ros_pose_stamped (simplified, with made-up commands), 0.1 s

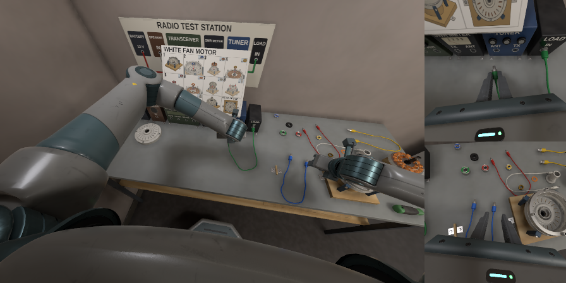R 480 -405 87, 50 -17 -85, -32 -95 0, 37. L 620 3 51, 56 10 -83, 16 -99 0, 15. Base. Camera 128 9 663, 58 9 -81, 15 -99 0
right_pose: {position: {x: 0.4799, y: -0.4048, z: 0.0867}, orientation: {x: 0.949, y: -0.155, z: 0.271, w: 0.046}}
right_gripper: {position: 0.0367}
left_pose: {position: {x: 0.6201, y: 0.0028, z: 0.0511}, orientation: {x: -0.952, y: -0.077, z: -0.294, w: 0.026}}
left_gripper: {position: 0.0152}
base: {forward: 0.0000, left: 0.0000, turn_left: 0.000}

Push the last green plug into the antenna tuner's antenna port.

right_pose: {position: {x: 0.4800, y: -0.4051, z: 0.0867}, orientation: {x: 0.949, y: -0.155, z: 0.271, w: 0.047}}
left_pose: {position: {x: 0.6437, y: 0.0052, z: 0.0513}, orientation: {x: -0.953, y: -0.010, z: -0.303, w: 0.002}}
left_gripper: {position: 0.0001}
base: {forward: 0.0002, left: 0.0000, turn_left: 0.000}
